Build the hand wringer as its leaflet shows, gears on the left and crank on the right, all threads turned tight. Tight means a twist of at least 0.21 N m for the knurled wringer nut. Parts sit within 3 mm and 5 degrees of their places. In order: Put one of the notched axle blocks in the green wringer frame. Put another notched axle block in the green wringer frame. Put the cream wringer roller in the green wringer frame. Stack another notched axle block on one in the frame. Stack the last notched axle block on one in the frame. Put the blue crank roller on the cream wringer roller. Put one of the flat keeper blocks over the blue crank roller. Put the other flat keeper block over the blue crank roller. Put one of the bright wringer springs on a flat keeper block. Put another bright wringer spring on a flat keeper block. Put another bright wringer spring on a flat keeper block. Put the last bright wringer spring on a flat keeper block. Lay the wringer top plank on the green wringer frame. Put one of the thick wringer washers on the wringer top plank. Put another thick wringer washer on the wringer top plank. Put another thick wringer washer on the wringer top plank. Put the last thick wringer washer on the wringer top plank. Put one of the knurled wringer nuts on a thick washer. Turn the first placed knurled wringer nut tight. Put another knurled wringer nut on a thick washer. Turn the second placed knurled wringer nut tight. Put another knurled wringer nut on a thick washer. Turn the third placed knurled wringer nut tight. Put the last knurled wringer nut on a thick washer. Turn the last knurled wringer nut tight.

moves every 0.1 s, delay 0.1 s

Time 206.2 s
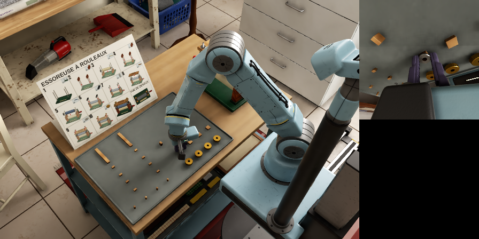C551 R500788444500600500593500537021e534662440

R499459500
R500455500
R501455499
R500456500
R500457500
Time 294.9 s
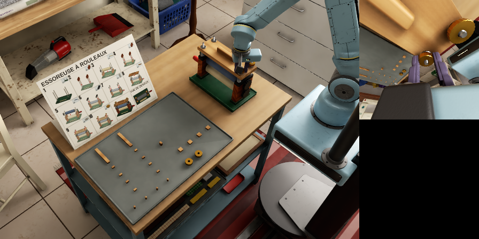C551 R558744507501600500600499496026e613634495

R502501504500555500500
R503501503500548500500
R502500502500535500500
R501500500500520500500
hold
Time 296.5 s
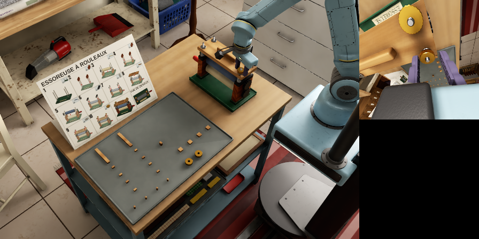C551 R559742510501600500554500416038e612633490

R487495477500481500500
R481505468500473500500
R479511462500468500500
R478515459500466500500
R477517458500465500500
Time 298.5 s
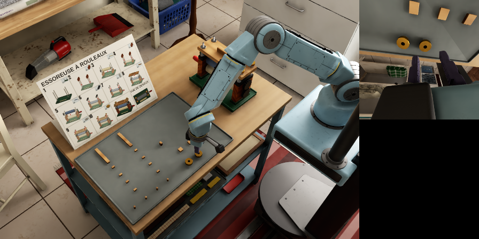C551 R518780436501600500541499591038e566671471

R500507499
R500503500500500500500
hold
hold
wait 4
R500509500
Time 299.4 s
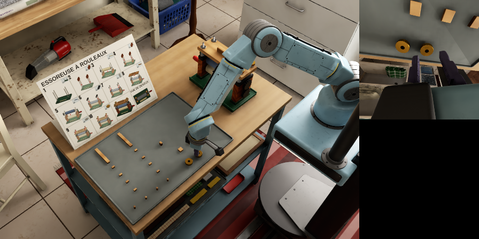C551 R518783436500600500540500591038e564674470

R500518500
R500519501
R501513502
R501508501
R500505501
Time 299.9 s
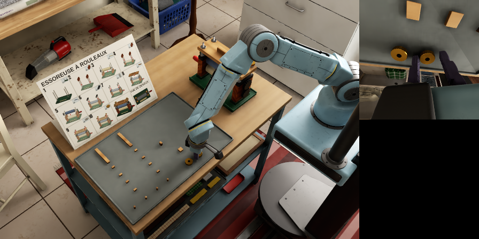C551 R518789436500600500540500592038e562678469

hold
hold
R500500500500500500462
hold
hold
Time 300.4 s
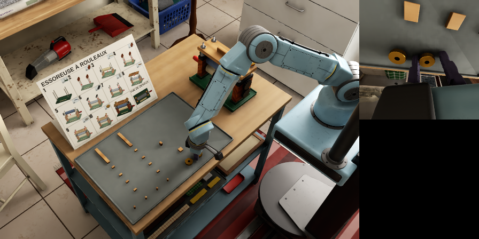C551 R518791436500600500540500592035e561679469

hold
hold
hold
hold
hold
R501488502500499500500e504492507
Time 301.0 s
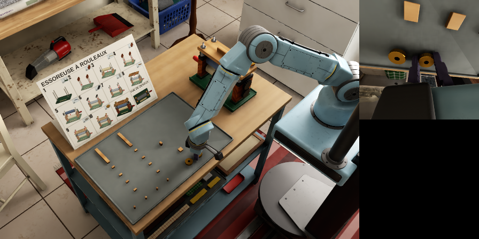C551 R518791436500600500540500592026e561679469

R502476506500497500500
R504467516500491500500
R505464527500484500500
R507467536500479500500
R509472541500476500500
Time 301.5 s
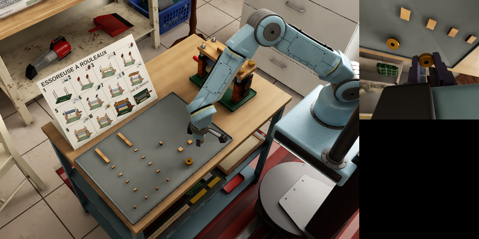C551 R520776445500600500524500597026e567669477

R509476544500474500500
R509479545500473500500
R509480546500473499500
R510479546500473499500
R509479546500473500500
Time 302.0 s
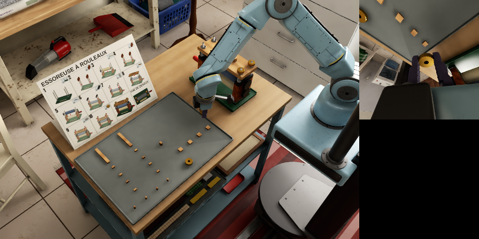C551 R525763470500600500474500596026e577659497

R509480545500473500500e524491535
R509480545500473500500
R510480547500472500500
R510480545500473500500
R509479546500473500500
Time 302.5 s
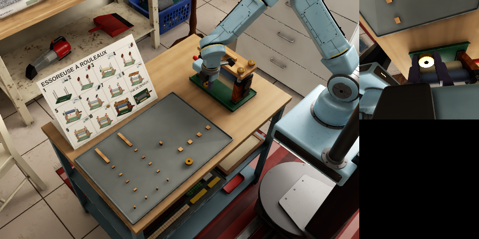C551 R530752495500600500429500570026e591654515

R509480546500473500500
R509480546500472500500
R509479547500472500500
R510479547500472500500
R510479547500472500500
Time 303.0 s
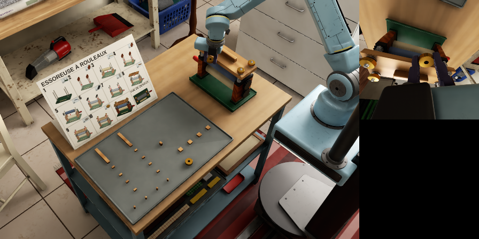C551 R535740520500600500404500526026e605651527

R509480545500473500500e521504520
R509482545500473500500
R509485546500473500500
R508492541500475500500
R507500535500479500500
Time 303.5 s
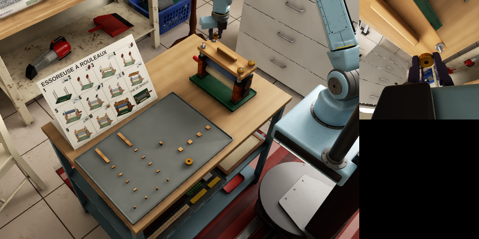C551 R541731545500600500403500476026e617653538

R505508523500486500500
R502512512500492500500
R500510504
R500506501
R501502500
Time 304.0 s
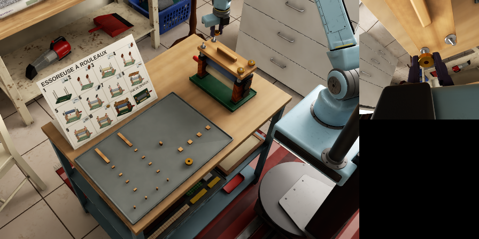C551 R542735554500600500409500458026e619657543

hold
R500500500
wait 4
R496504507
R493508513
R495509510
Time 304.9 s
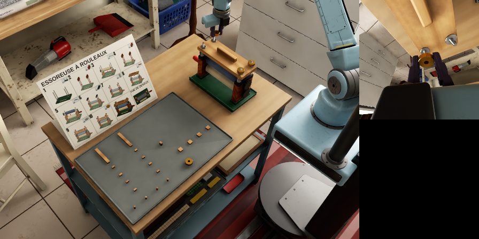C551 R542736555500600500409500458026e618658544

R498507503
R500504499
R500504499
R500504499
R500506500
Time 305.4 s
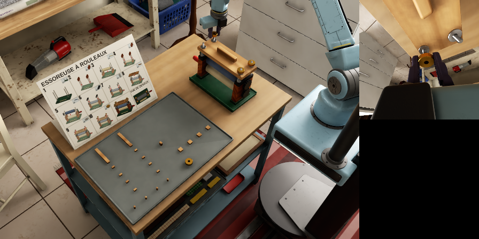C551 R541739557500600500409500458026e616661546

R500510500
R500511500500502500500
R500507499500512500500
R500502497500524500500
R500502496500537500500e491486482
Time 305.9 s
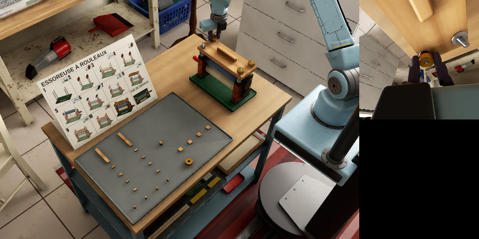C551 R541743557500600500406500465026e615662546

R499502495500547500500e488482475
R499501495500551500500
R498501495500552500500
R497501495500553499500
R496501496500553499500
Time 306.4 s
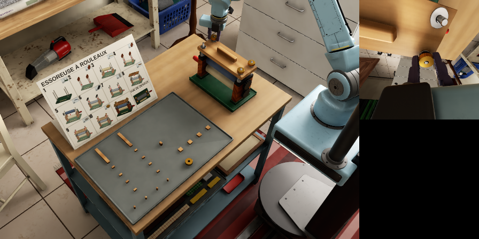C551 R541743554500600500412500547026e611655536

R495501497500553500500
R495501497500554500500
R494501498500554499500
R494501500500556500500e489500490
R494501501500556500500e489500491
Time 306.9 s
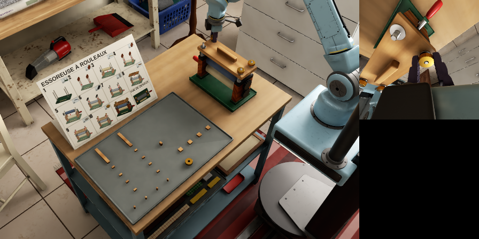C551 R538743553500600500493500600026e605653528

R495501502499556500500
R495501503499557500500
R496501504499558500500
R497501504499557500500
R498501505499558500500
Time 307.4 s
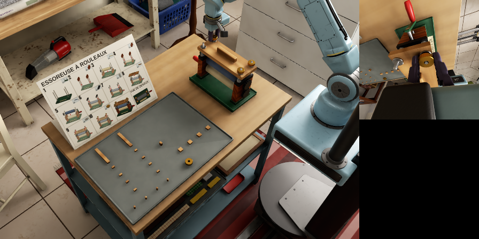C551 R535743555500600501585500553026e598652522

R499501505499558500500
R501501505500558500500
R502501504500557500500
R503501504499558500500
R503501503500558501500e493501490
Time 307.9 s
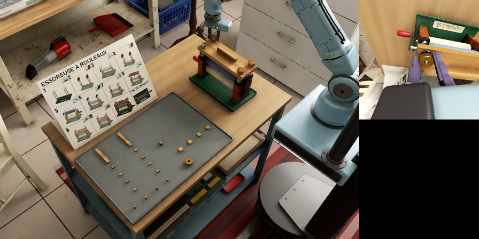C551 R535744558501600500586500449026e593653516

R504501502500558500500
R504501501500558500500
R505501500500558501500
R504501499500553501500
R502501499500532500500
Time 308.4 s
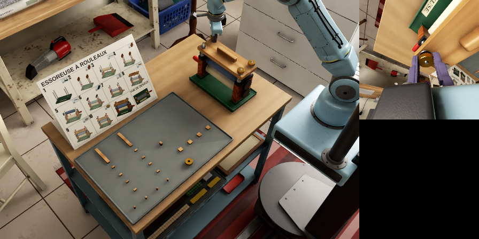C551 R538744559500600500494500400026e589653508

R499500499500510500500
hold
R498500500
R498501500500500500510
hold
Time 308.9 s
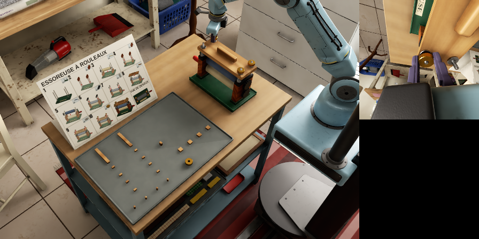C551 R539744559501600500465500406026e587653506

hold
hold
R500500499500498500500
R500499501500494500500
R500498503500485500500
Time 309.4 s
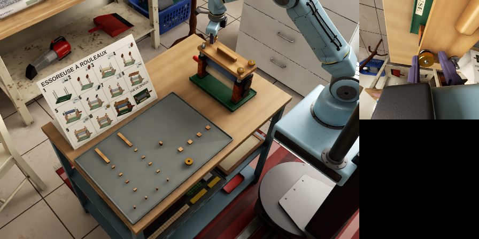C551 R539744559501600500465501406036e587653506

R497499503500466500500
R493500502500450500500
R491500499500443500500
R492500497500442500500
R493500495500441500500e510500516
